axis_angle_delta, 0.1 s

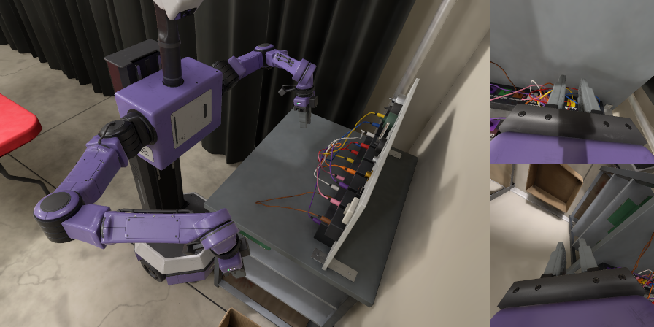R 543 -296 932, 20 21 -96, -72 70 0, 27. L 409 353 946, 28 -2 -96, -4 100 -3, 26. Base. Camera 702 -604 1674, -35 60 -72, 82 57 8

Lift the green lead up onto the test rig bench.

right position: 0.0 0.0 0.0; rotation: -0.10 -1.00 -0.01 0.1
left position: -0.6 0.7 -1.0; rotation: 0.56 0.81 0.15 2.5
base: 0.0 0.0 0.0
